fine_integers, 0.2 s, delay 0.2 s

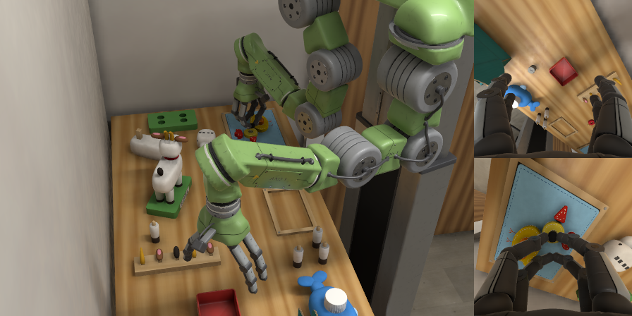R 123 -423 57, 0 0 -100, 98 21 0, 9, tips 19 -13 146, 18 12 146, -18 5 144, -18 -6 143. L 513 241 251, -1 0 -100, 53 -85 -1, 126, tips 18 74 147, 18 -74 147, -18 -74 147, -18 74 147. Base. Camera 832 943 1115, -35 -71 -62, -90 44 0
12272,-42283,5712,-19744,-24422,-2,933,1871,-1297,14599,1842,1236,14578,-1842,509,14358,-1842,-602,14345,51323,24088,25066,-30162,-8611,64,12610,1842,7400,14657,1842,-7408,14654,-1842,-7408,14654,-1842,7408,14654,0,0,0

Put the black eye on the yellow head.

12269,-42432,5542,-19744,-24423,3,0,1871,-47,14078,1842,-514,13818,-1842,-618,13818,-1842,597,13782,51337,24112,25054,-30154,-8608,64,12610,1842,7401,14657,1842,-7408,14653,-1842,-7408,14653,-1842,7408,14653,-9,2,0
